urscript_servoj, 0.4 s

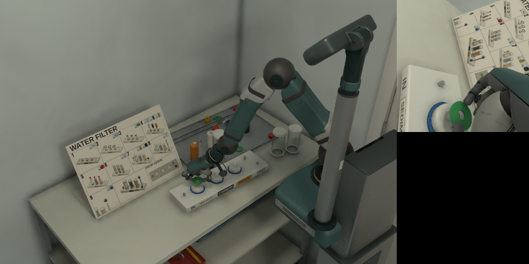R joints -36 32 128 -18 -14, 448 289 72, 11 -10 -99, 68 73 0, 19, tips 17 23 106, 17 70 107, 6 43 65. Torso joints 691. Base. Camera -696 1084 1378, 65 -46 -61, -58 -81 -1
servoj([-0.6258, 0.5651, 2.2273, -0.3096, -0.2434])
rq_move(204)
set_thumb([0.017, 0.023, 0.106])
set_index([0.017, 0.070, 0.107])
set_middle([0.006, 0.043, 0.065])
set_torso([0.691])
set_base([0.000, 0.000, 0.0000])

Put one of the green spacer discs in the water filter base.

servoj([-0.6178, 0.5897, 2.2290, -0.3495, -0.1126])
rq_move(214)
set_thumb([0.016, 0.024, 0.105])
set_index([0.017, 0.066, 0.106])
